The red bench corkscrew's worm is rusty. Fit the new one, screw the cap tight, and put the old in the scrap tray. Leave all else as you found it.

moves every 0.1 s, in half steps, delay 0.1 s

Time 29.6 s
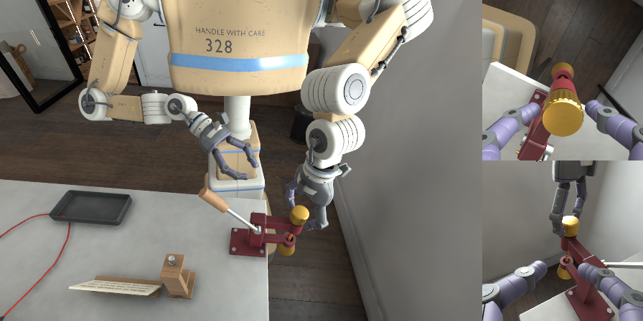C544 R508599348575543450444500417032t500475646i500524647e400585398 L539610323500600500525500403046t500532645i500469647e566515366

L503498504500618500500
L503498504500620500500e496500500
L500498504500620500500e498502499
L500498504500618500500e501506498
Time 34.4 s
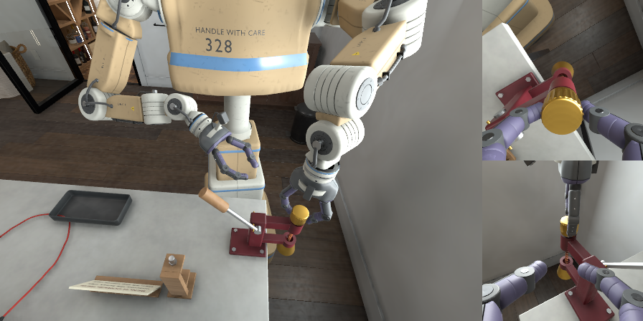C544 R508599348575543450444500417032t500475646i500524647e400585398 L539610323500600500594500466030t500523645i500476646e568521365

L502490505500390500500e494500499
L502490505500388500500e493498501
L502490505500390500500e493498501
L502490505500388500500e495498497
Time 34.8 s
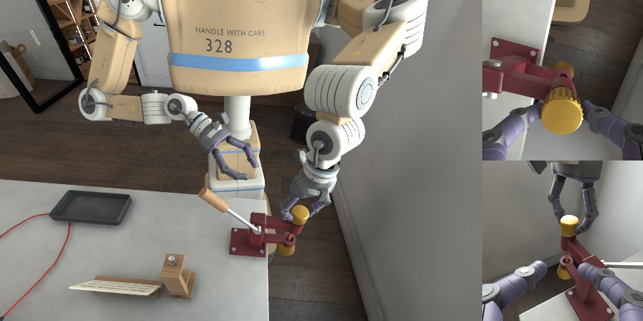C544 R508599348575543450444500417032t500475646i500524647e400585398 L539610323500600500591500541030t500523645i500476646e568521365

L502490505500386500500e495500497
L502490505500388500500e494498504
L502490505500388500500e495500502
L500490504500388500500e493500501
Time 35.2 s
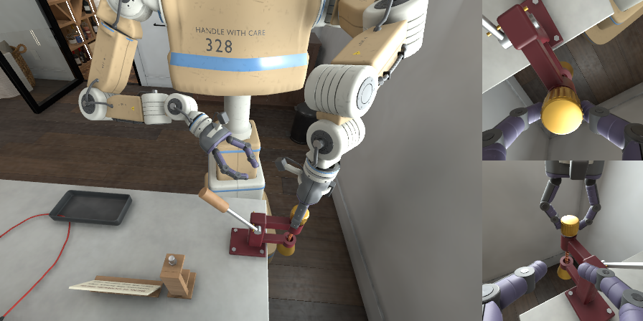C544 R508599348575543450444500417032t500475646i500524647e400586398 L539610323500600500535500594030t500523645i500476646e568521365

L501490503500388500500
L501488503500392500500
L501488503500400500500
L503492504500414500500
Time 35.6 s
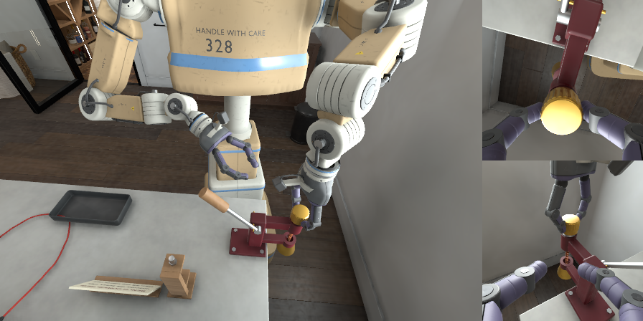C544 R508599348575543450444500417032t500475646i500524647e400585398 L539608323500600500461500592030t500523645i500476646e567523365

L502500505500448500500
L502498505500480500500
hold
hold
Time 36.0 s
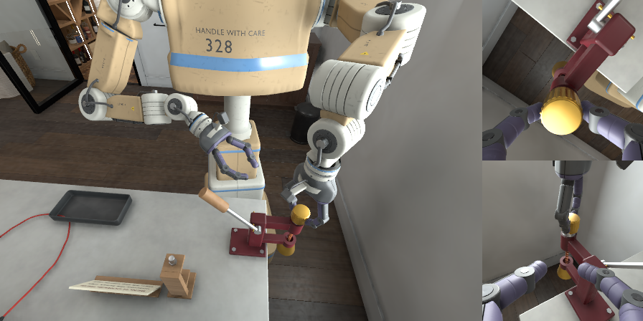C544 R508599348575543450444500417032t500475646i500524647e400585398 L539609323500600500440500580030t500523645i500476646e567525365

L502490505500504500500
L502484505500506500500
L503474504500512500500
L505464504500516500500
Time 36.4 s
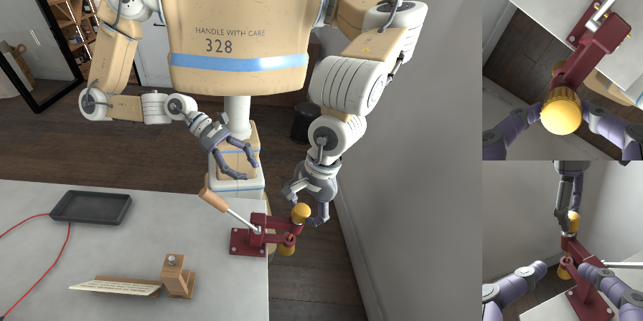C544 R508599348575543450444500417032t500475646i500524647e400585398 L539606323500600500444500583030t500523645i500476646e568523365

R505498498 L515458505500518500500e516462499
R512500493 L532456508500518500500e530456503
R526504483 L555462510500514500500e550456506
R539508474 L575470513500508500500e568464510
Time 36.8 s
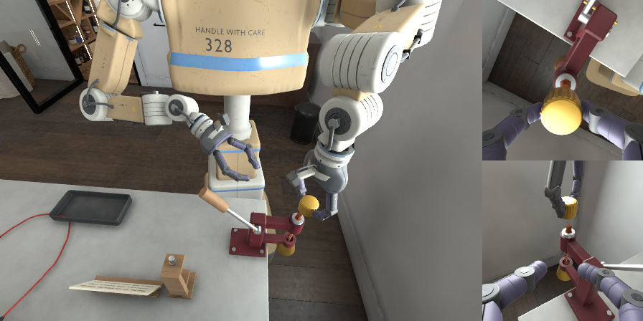C544 R510599346575542450444500417032t500475646i500524647e403586396 L545599324500600500454500589030t500523645i500476646e574515366

R554510461 L592478512e577472514
R563512455 L600482514e575470520
R568514448 L606484514e575474524
R566514449 L603484515e571482527
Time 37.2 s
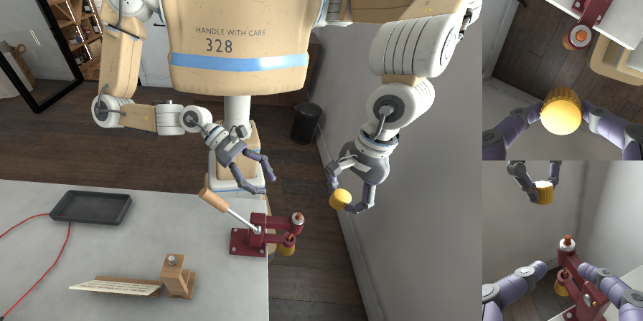C544 R522603336575543450444500417032t500475646i500524647e415587389 L564595326500600500455500590030t500523645i500476646e591508370

R556510456 L589486513
R546508462 L575486511
R531506472 L553490509
R519502483 L532492508
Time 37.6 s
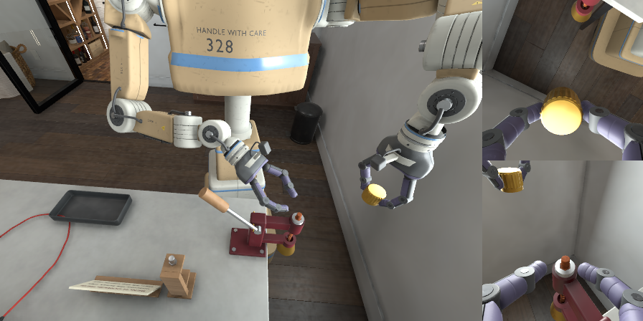C544 R533605328575543450444500417032t500475646i500524647e426586385 L580593327500600500456500590030t500523645i500476646e602507374

L513494506
R500498500
hold
hold
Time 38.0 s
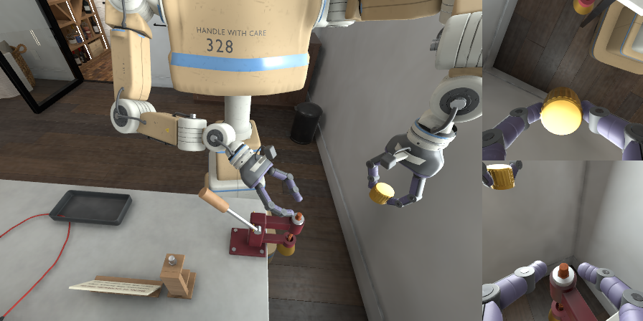C544 R534605327575543450444500417032t500475646i500524647e428585384 L582593328500600500455500590030t500523645i500476646e603507375

hold
hold
R497496501 L496496503
L495496502
R495496502
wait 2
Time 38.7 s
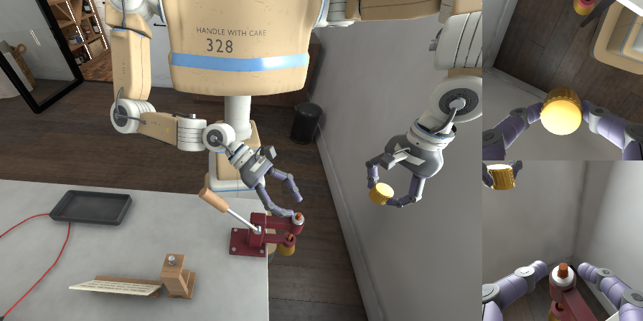C544 R533605326575543450444500417032t500475646i500524647e427585384 L582593328500600500455500589030t500523645i500476646e603507375

R499498502
R502500501t500505500i500495500
R504504497
R509514495t500505500i500495500
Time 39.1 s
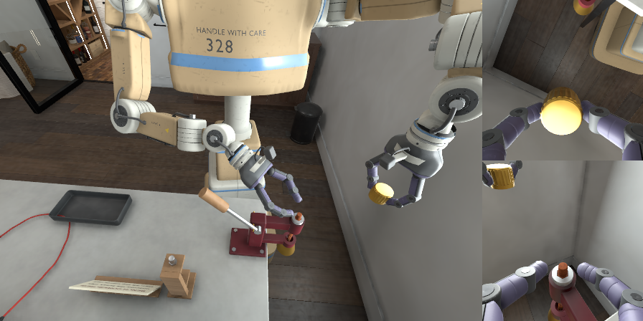C544 R534606326575543450444500417025t500479646i500521647e428585384 L582593328500600500455500590030t500523645i500476646e603507375

R513524491t500505500i500495500e518494491
R514524489t500505500i500495500
R511518492t500505500i500495500
R506510496t500505500i500495500
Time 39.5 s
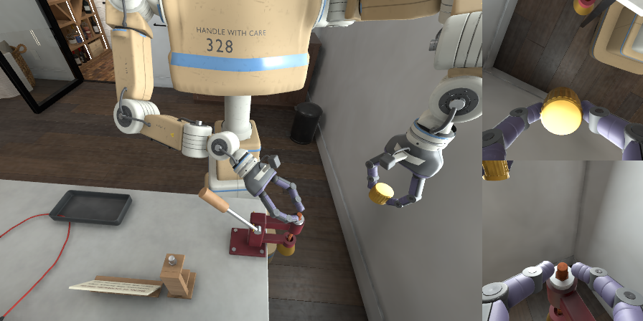C544 R537611324575543450444500417014t500485646i500515647e431585383 L582593327500600500455500590030t500523645i500476646e603507375

Rt500505500i500495500
Rt500502500i500495500
Rt500502499i500496498
Rt500507497i500489495 L496496503
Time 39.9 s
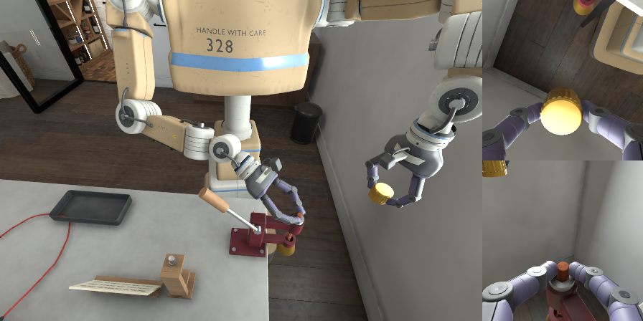C544 R537611324575543450444500417009t500487646i500513647e432585383 L582593328500600500455500589030t500523645i500476646e603507375

Rt500512494i500483491
Rt500513494i500482491
Rt500513494i500482492
R498492504
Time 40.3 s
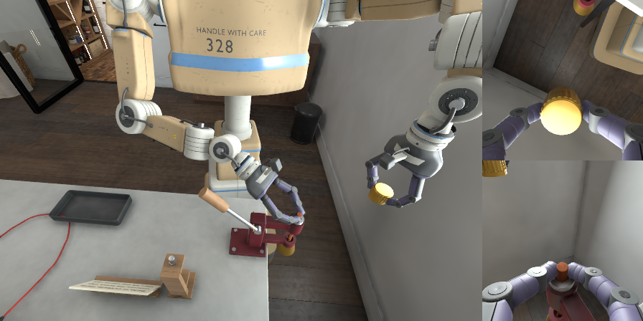C544 R537611323575543450444500417006t500488646i500511646e432585383 L582593328500600500455500590030t500523645i500476646e603507375

R498484504
R497470501
R497454501
R497440501
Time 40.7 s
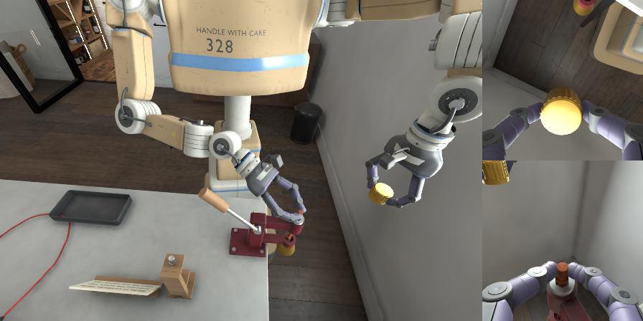C544 R537606323575543450444500417006t500488645i500511646e432584382 L582593328500600500455500590030t500523645i500476646e603507375

R498428504
R497418501e504480473
R497418501e505476469
R499418502e512474470
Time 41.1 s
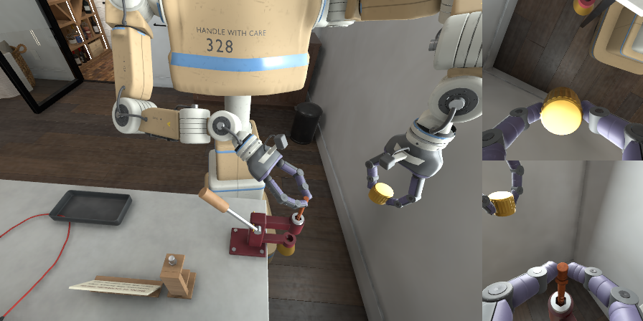C544 R537591323575543450444500417006t500488645i500511646e432581378 L582593328500600500455500589030t500523645i500476646e603507375

R498418504e518474471
R494422508500498500500
R487434518500494500500
R477446535500486500500
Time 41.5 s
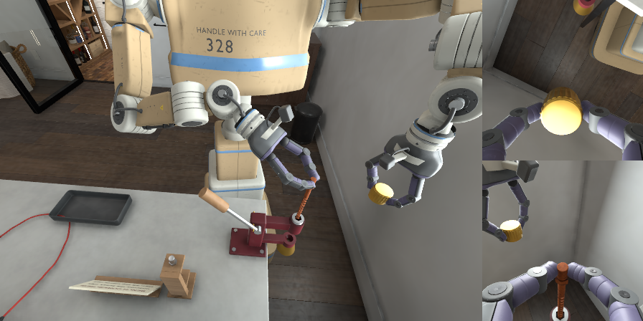C544 R537576325576542451446500416006t500488645i500511646e435577373 L582593327500600500455500590030t500523645i500476646e603507375

R463466556500478500500
R446486568499474502500e449492491
R435508567501472503500
R424524559503470508500
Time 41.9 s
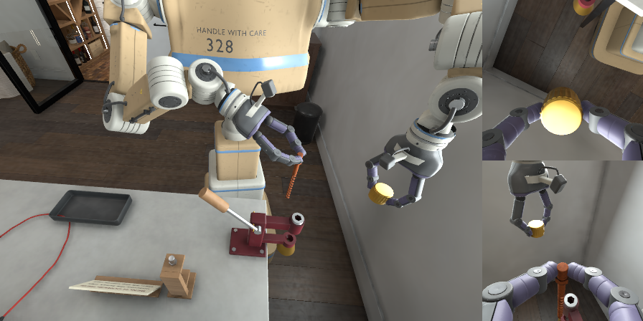C544 R527573337583543463460499409006t500488645i500511646e426576372 L582593328500600500455500590030t500523645i500476646e603507375

R417538545504472511500
R410548531504474515500
R407556518503476517500
R405558513502478519500
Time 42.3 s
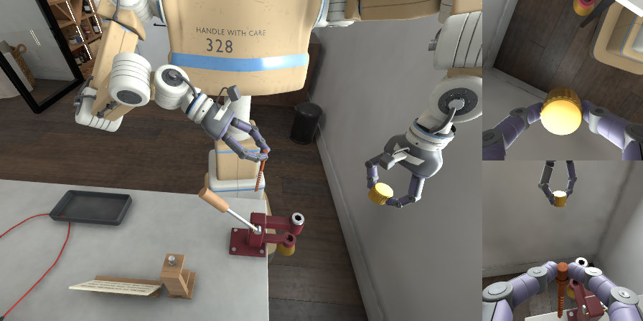C544 R510582344583551479476498403006t500488645i500511646e409574375 L582593328500600500455500589030t500523645i500476646e603507375

R406560511500480518500
R407560509500480518500
R410560509500480520500e433466515
R413554506501482522500e445460505
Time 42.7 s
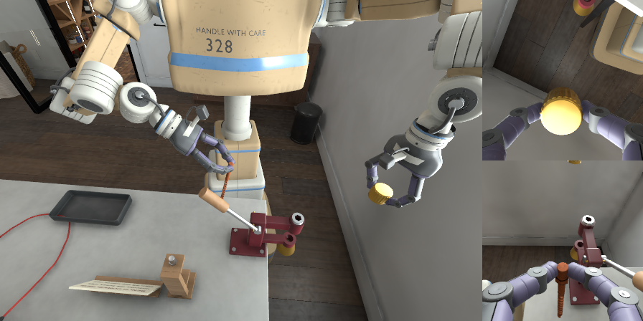C544 R491595346578562490491496401006t500488645i500511646e395570380 L582593328500600500455500590030t500523645i500476646e603507375

R420552502502484525500e458454491
R428548497502486529500e471448477
R435544494502488534500e485444466
R440540492503490537500e499444460
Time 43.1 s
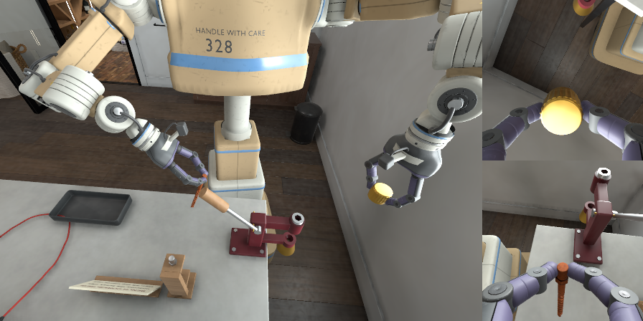C544 R475606345565576498501496400006t500488645i500511646e387560377 L581593327500600500455500589030t500523645i500476646e602507375

R440540492505490537500e507446457
R446536492504490535500e514454460
R452532493501492531500e516462466
R465524495499494526500e517472473
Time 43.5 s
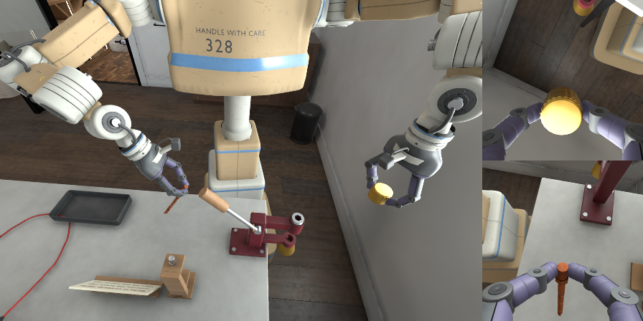C544 R464615343546589503509499400006t500488645i500511646e388551370 L581593327500600500455500590030t500523645i500476646e603507375

R472516498500496520500e514480480
R485506499e510488487
R495502502500498504500
hold
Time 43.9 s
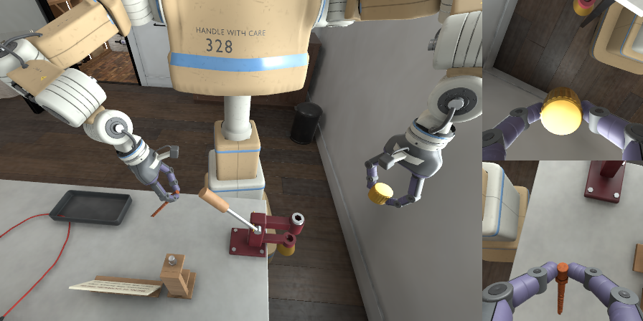C544 R459618342537593504511500401006t500488645i500511646e390548368 L581593327500600500455500590030t500523645i500476646e603507375

hold
hold
hold
hold
R503496504
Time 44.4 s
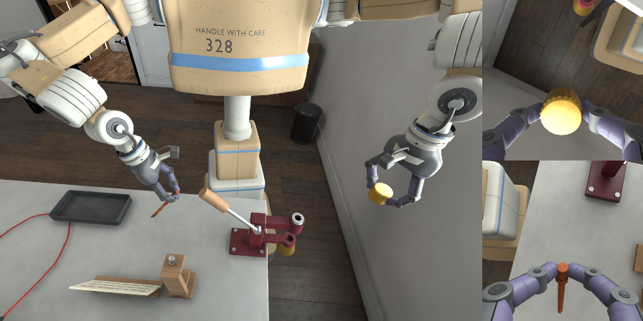C544 R460618342537593504511500401006t500488645i500511646e390548368 L582593327500600500455500589030t500523645i500476646e603507375

hold
hold
R501498503
hold
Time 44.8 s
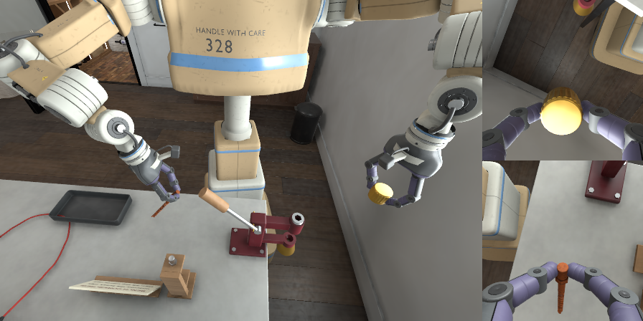C544 R460618343537593504511500401006t500488645i500511646e390548368 L582593327500600500455500590030t500523645i500476646e603507375

Rt500513494i500483493
R501502503
R503508504499500502500e508496493
R507520503498500504500e514496489
R512528503499500506500e521504488
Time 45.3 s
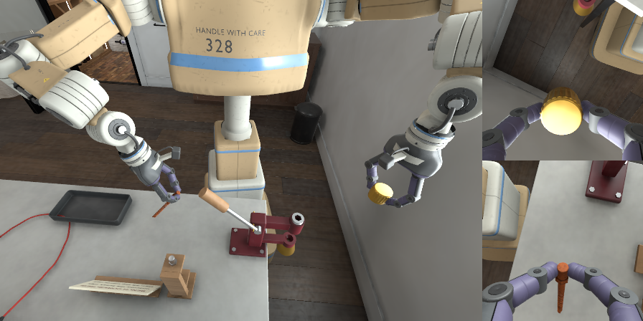C544 R460619343536593504511500401006t500488645i500511646e391548367 L581593327500600500455500590030t500523645i500476646e603507375

R518540504498502508500e534516485
R526548506498500510500
R532550506499500511500
R534552507499500513500
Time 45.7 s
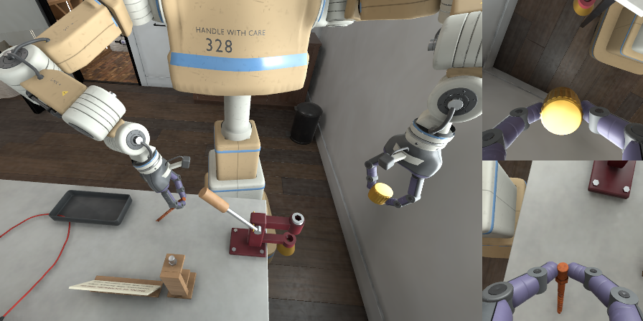C544 R464629343531595504511500401006t500488645i500511646e398552364 L582593327500600500455500589030t500523645i500476646e603507375

R532552506499500513500
R528552506496500514500
R522550506497500512500
R518548504497500512500 Lt500469485i500546472
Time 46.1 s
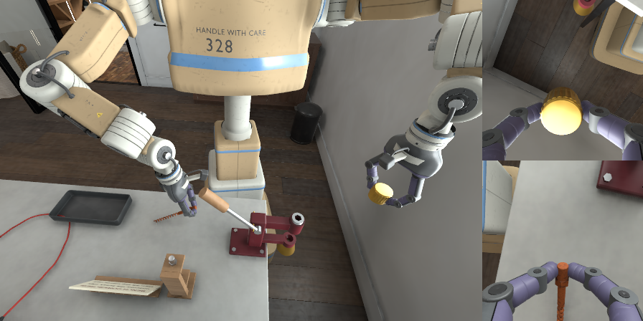C544 R471640344522598503511500401006t500488645i500511646e410557362 L582593327500600500455500590030t500523645i500476646e603507375

R514542504498500510500
R510534502498500510500
R507524503
R505514503498502504500
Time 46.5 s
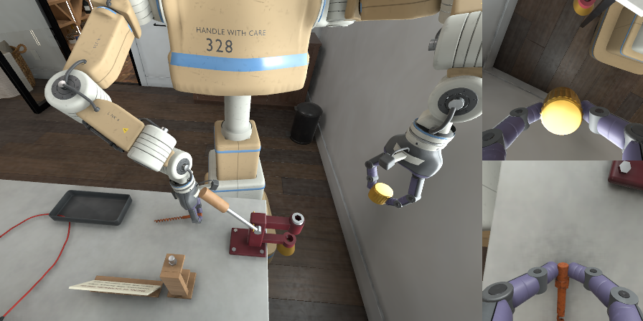C544 R473649344515599502511500401006t500489645i500511646e417561362 L582593327500600500455500590030t500523645i500476646e603507375

hold
hold
R498498504
hold
Rt500510496i500487494
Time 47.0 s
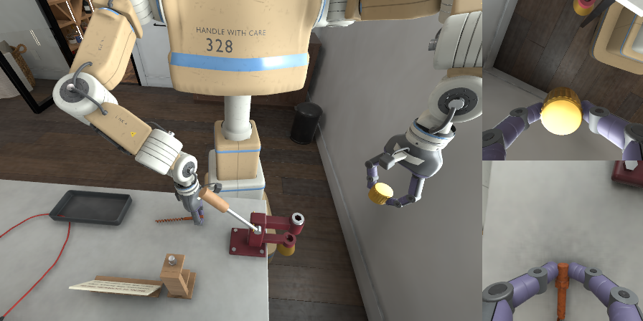C544 R474650344514599501511500401006t500489645i500511646e418561362 L582593327500600500455500589030t500523645i500476646e603507375

R498498504501500498500t500503499i500495499
Rt500499500i500501500
R497498501502500496500t500497500i500503500
R497496501500500496500t500495500i500505500
R497488501501500494500t500488500i500513500
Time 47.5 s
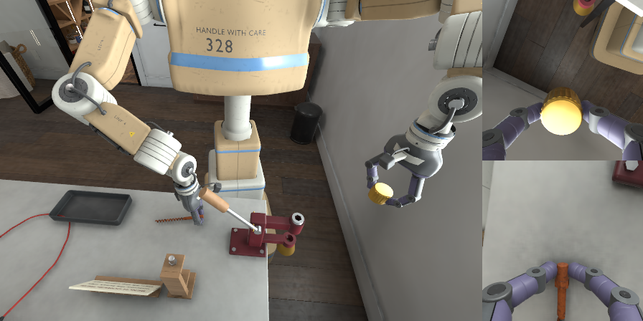C544 R474650344515599502510500401011t500486646i500513646e417561362 L582593328500600500455500590030t500523645i500476646e603507375

R499474502500500491500
R494458499501502487500t500494500i500507500
R486444496502506481500
R476438489502512477500
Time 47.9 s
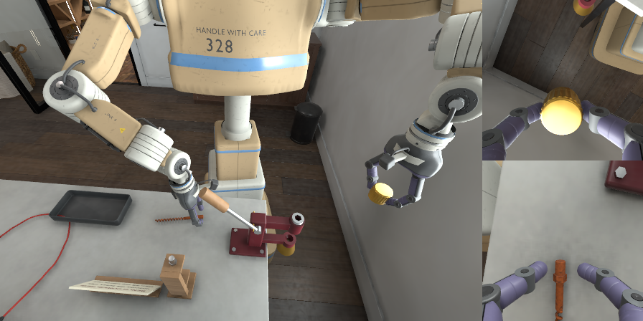C544 R473644344522597502510500400032t500475646i500524646e409559363 L582593327500600500455500590030t500523645i500476646e603507375

R467434485502518472500e420472520
R461438480501522470500
R456440475499524469500
R455444474497526470500
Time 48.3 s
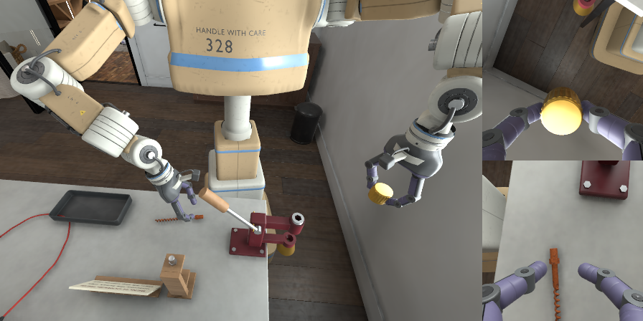C544 R467632340540591499497500400032t500476646i500524646e392554369 L582593327500600500455500590030t500523645i500476646e603507375

R455444474497526470500
R458450476496524471500
R463450471494524471500
R476456462492524470500
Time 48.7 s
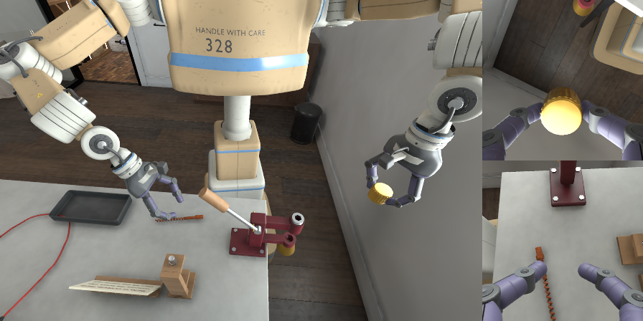C544 R458621334557581487479500402032t500476646i500524646e378551380 L581593328500600500455500589030t500523645i500476646e603507375

R485460451490526469500
R500468438490524469500
R511474430488524470500
R520478425485524471500
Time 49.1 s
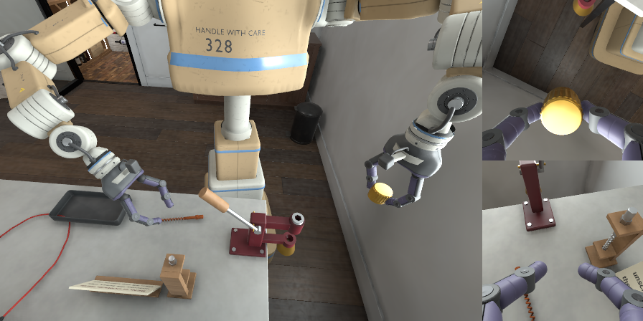C544 R456613322569566472462501407032t500476646i500524646e376552385 L581593328500600500455500589030t500523645i500476646e602507375

R522480424485524471500
R522482433485520475500
R518484442486518478500
R514488460490514484500e520518490
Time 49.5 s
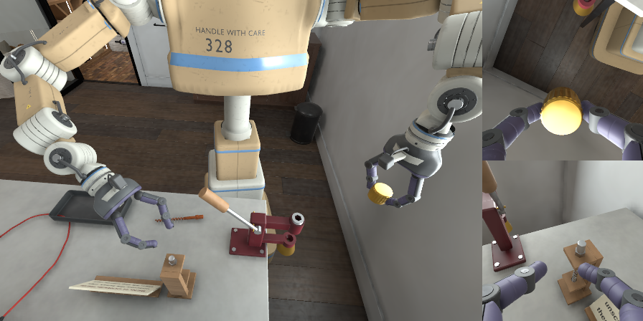C544 R461609306575549456449500414032t500476646i500524646e380559384 L581593327500600500455500590030t500523645i500476646e603507375

R509492476493508490500e516510490
R505494489
R503496499498502499500
hold
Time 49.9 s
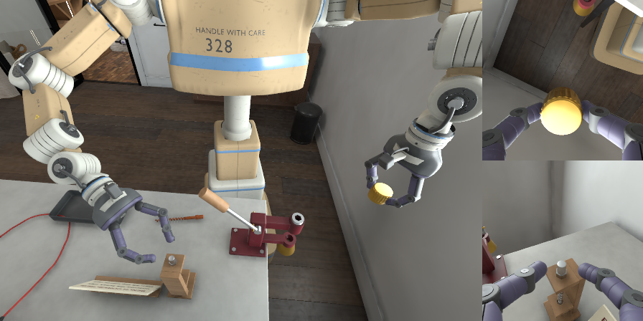C544 R462608301576543450445500417032t500476646i500524646e382560383 L581593327500600500455500590030t500523645i500476646e603507375

hold
R504502500t500504500i500495500
R511510496
R519520491t500504500
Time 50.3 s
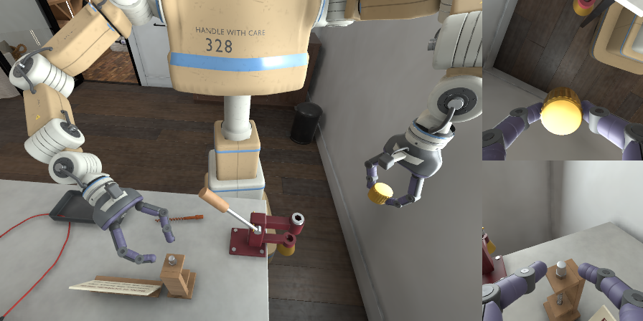C544 R463609301575542450444500417028t500478646i500522646e383561383 L581593328500600500455500589030t500523645i500476646e603507375

R523524489t500504500i500495500
R519520491t500504500i500495500
R515514496t500504500
Rt500504500i500495500
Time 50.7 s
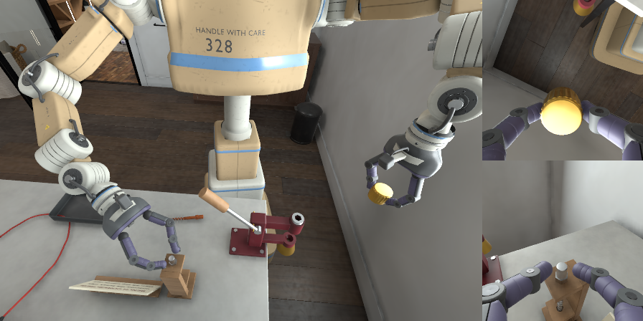C544 R466614298575542450445500417017t500483646i500516646e387564380 L581593327500600500455500590030t500523645i500476646e603507375

R502500501t500504500i500495500
Rt500504500i500495500
Rt500504500i500495500
Rt500502499i500496498
